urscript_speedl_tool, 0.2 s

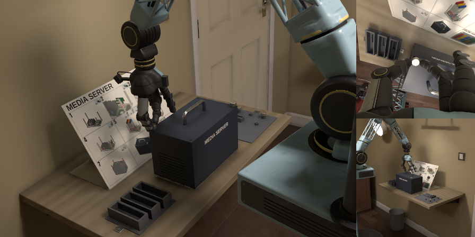R -126 592 1137, 1 100 0, 33 0 94, 19, tips 0 -22 175, 30 100 175, 0 20 178, -30 100 175. Base. Camera 796, -4 46 89, 100 8 0

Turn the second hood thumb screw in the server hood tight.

speedl(in_tool([0.002, 0.002, 0.004, 0.00, 0.04, -1.89]), a=5)
rq_move(208)
set_thumb([0.000, -0.032, 0.000])
set_index([0.000, 0.037, -0.021])
set_middle([0.000, 0.036, 0.002])
set_ring([0.000, 0.037, -0.021])
set_base([0.000, 0.000, 0.00])
